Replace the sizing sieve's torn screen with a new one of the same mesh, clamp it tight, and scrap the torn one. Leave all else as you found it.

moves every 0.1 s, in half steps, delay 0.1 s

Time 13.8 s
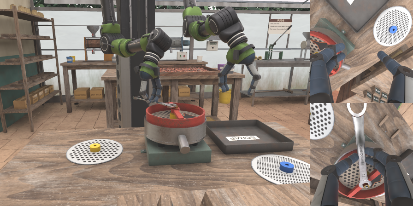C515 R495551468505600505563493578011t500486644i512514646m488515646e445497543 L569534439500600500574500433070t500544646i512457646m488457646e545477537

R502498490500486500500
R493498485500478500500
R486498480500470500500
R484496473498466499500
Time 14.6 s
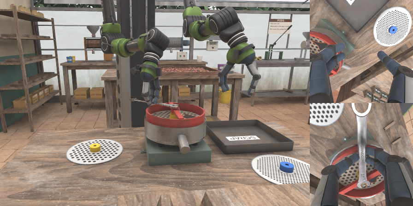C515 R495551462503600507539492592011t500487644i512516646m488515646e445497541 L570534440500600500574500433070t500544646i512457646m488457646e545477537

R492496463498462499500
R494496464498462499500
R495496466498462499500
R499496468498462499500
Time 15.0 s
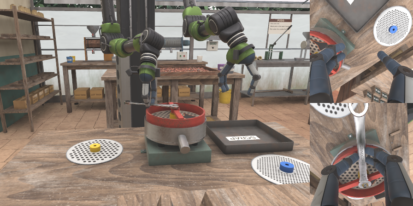C515 R493551456502600507518492598011t500487644i512515646m488515646e445496540 L569534439500600500574500433070t500544646i512457646m488457646e545476537

R501498468500462500500
R503498469500462500500t500521490i500478490
R505496470498462499500
R506496470498464499500
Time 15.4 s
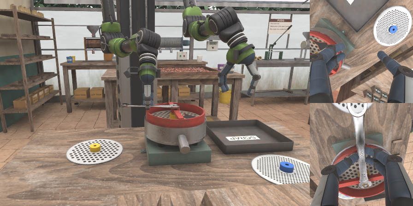C515 R493551450500600508496492600011t500486644i512515646m488515646e446496537 L569534439500600500574500433070t500544646i512457646m488457646e545477537

R508498473498466499500
R506496479500474500500i500479490m500478490
hold
hold
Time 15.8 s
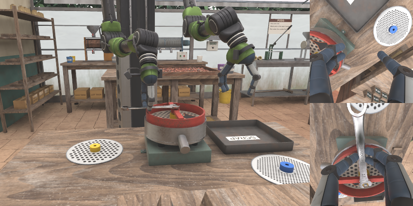C515 R494551445498600507476493597011t500486644i512515646m488515646e447495533 L569534439500600500574500433070t500544646i512457646m488457646e545477537

hold
R501498504
hold
hold
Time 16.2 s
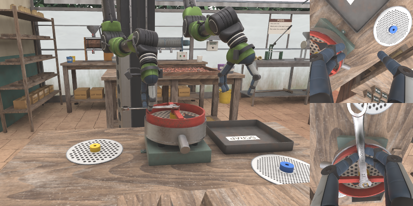C515 R494550444498600507473493596011t500486644i512515646m488515646e447495533 L569534439500600500574500433070t500544646i512457646m488457646e545477537

hold
R501498504
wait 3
R492498505500508500500
R481496506500514500500t500520491i500479491m500479490
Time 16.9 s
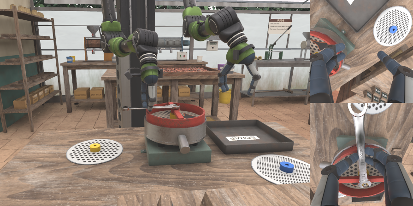C515 R494551445498600507474493596011t500486644i512515646m488514646e447495533 L569534439500600500574500433070t500544646i512457646m488457646e545477537

R465494496
R457488489500512500500
R467482503500528500500
R486478527500554500500
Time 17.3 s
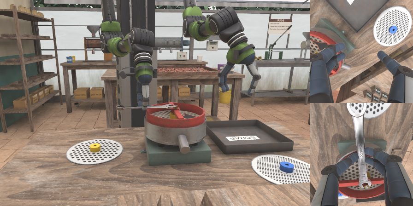C515 R488550444499600507481493598012t500486645i512514646m488514646e446495534 L569534439500600500574500433070t500544646i512457646m488457646e545477537

R510482555500578500500
R525488573499594497500i500481492m500480491
R536494583497602497500t500520491
R538494584494604494500
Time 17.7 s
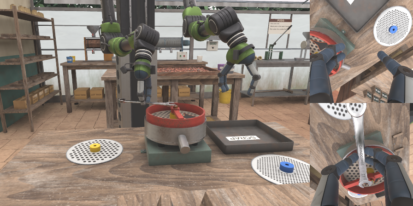C515 R490547453503600507526492596012t500486645i512514646m488514646e445496538 L569534439500600500574500433070t500544646i512457646m488457646e545477537

R538496584488604485500
R537496586485604477500
R537498586484604469500
R536498588488604464500
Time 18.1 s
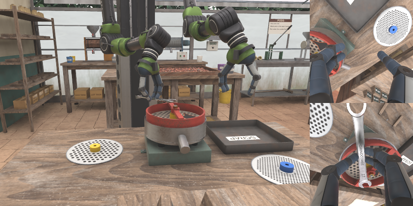C515 R497547467514599495577493564012t500486645i512514646m488514646e444497543 L569534439500600500574500433070t500544646i512457646m488457646e545477537

R534498587492602459500
R535498585497602454500
R535498585505600451500
R535498585512598449500
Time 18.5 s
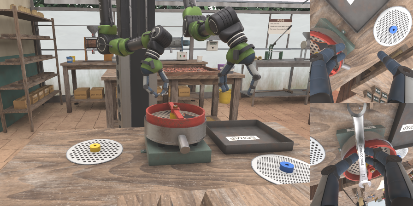C515 R503547481528593476596473510012t500486645i512514646m488514646e439497550 L569534439500600500574500433070t500544646i512457646m488457646e545477537

R536502583522594451500
R536510581531594456500
R537526575540594466500
R535548568547594477500
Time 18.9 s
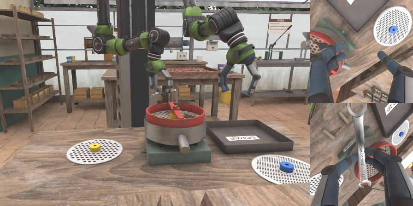C515 R510547494537587467575451455012t500486645i512514646m488514646e433497554 L569534439500600500574500433070t500544646i512457646m488457646e545477537

R527586550548588492500
R520622533546582502500
R514648516541574511500
R509654505535566515500
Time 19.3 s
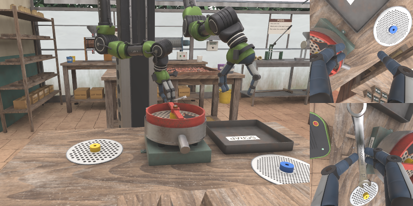C515 R514563502525593474538466414012t500486645i512514646m488514646e436497552 L569534439500600500574500433070t500544646i512457646m488457646e545476537

R504640499529554521500
R503614499523542523500
R502580501519526524500
R502550501515512523500
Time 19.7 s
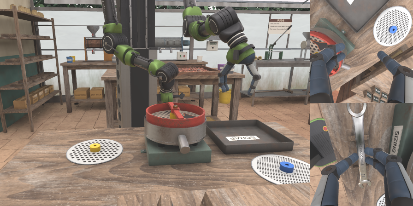C515 R514587502506599486512485402012t500486645i512514646m488514646e448496543 L569534439500600500574500433070t500544646i512457646m488457646e545477537

R502524501511504517500
R502508501505500508500
R499500502
hold
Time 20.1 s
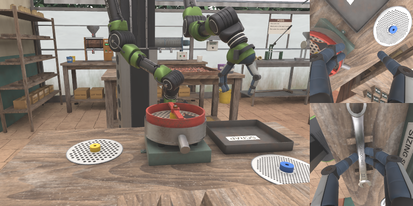C515 R515592502497600492510492401012t500486645i512514646m488514646e457494536 L569534439500600500574500433070t500544646i512457646m488457646e545477537

hold
Rt500510496i500491496m500490496 Lt500492500i500508500m500508500
R499496502t500501500i500499500m500499500 Lt500488500i500512500m500512500
R499494502t500499500i500501500m500501500 Lt500488500i500512500m500512500
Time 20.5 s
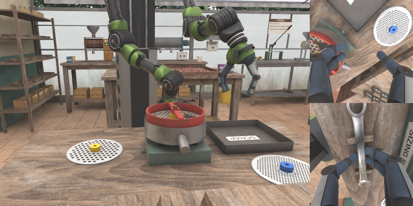C515 R515592503497600492510492401013t500485645i512515646m488514646e457494536 L569534439500600500574500433062t500540646i512461647m488461647e545477537

Rt500498500i500503500m500503500 Lt500488500i500512500m500512500
Rt500497500i500503500m500503500 Lt500491500i500508500m500508500
R499494502499500497500t500492500i500508500m500508500 Lt500492498i500506499m500506499
R497478501493500489500t500484500i500515500m500515500 Lt500497500i500503500m500503500
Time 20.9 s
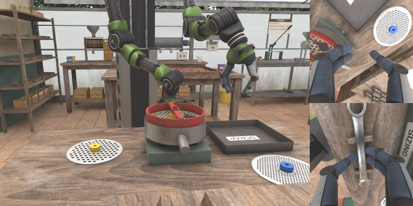C515 R515591503497600492510492401019t500482645i512518646m488518647e457494536 L569534439500600500574500433036t500527646i512474647m488474647e545477537

R497456503487498478500t500486500i500514500m500514500 Lt500494498i500504499m500504499
R494418504482490472500 Lt500486495i500511497m500511497
R494382504479480471500 Lt500498500i500501500m500501500
R494354504478470473500 Lt500493499i500506499m500506499
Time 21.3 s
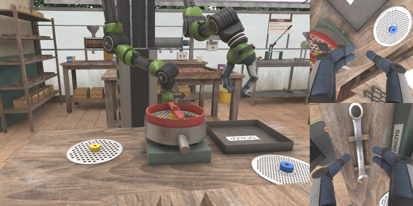C515 R515582503509598485511484402048t500467646i512532647m488532647e448496543 L569534439500600500574500433018t500516642i512481645m488481645e545477537

R494340504477466477500 Lt500507503i500497502m500497502
R489336502474464478500
R475342499471460481500
R435372491462454488500
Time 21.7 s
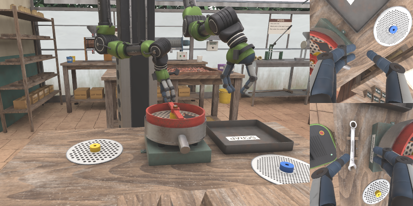C515 R514555503528593474527467409050t500466646i512533647m488533647e436497552 L569534439500600500574500433025t500521645i512480646m488480646e545476537

R393406485456450497500 L494498504
R359448479455448511500 L474496512500504500500
R343474475458450527500 L448498521500508500500
R338492471464452540500 L409498533502514501500
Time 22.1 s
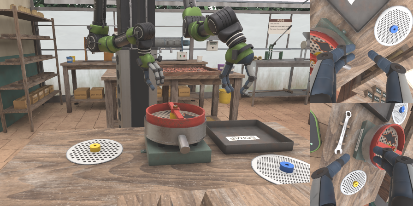C515 R496540499537585463550448431050t500466646i512533647m488533647e422495564 L567534440500600500574500433027t500523645i512479647m488479647e545477537

R336498470472454549500 L378500543501518503500
R337500469483454558500 L356500552501522503500
R339500469495454562500 L345500557501524503500
R340500467507452564500 L341498557503526503500
